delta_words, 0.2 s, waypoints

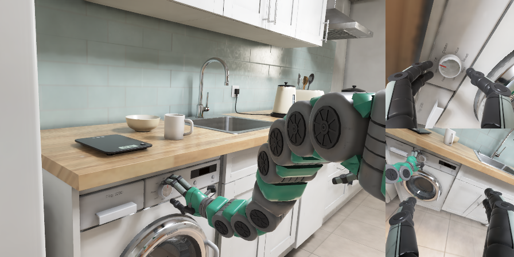R 431 216 783, -69 36 62, 51 -36 78, 126, tips 0 -75 146, 12 74 147, -12 74 147. L -55 361 891, -73 0 69, 24 94 25, 63, tips 0 41 146, 12 -39 147, -12 -39 147. Camera 1138, 1 17 99, 100 -4 0

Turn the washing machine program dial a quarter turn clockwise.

L left 10 down 1 away 9 tipaway 0 close 9t500495500i500505500m500505500
